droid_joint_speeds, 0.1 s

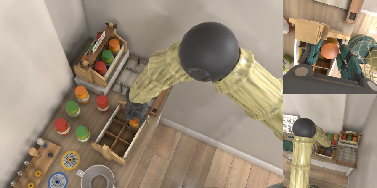R joints 127 -7 -3 112 22 -17 73, 671 -208 893, 0 0 -100, -100 2 0, 51. Torso joints 741. Camera 497 171 2003, 17 -40 -90, -89 -46 4

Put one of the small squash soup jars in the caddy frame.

[0.01, 0.00, 0.00, 0.01, 0.00, 0.01, 0.00, 0.48, 0.000]
